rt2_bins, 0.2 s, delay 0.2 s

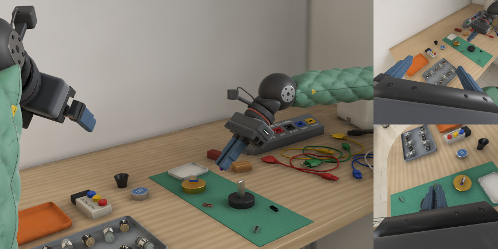R 737 -13 92, 22 70 -68, 95 -30 0, 7. L 712 391 308, 58 -62 -53, -81 -51 -29, 110. Camera 112 687 467, 69 -66 -29, -70 -71 -5

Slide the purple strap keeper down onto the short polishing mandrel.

0 146 130 125 128 129 100 241 128 128 128 128 128 128 0
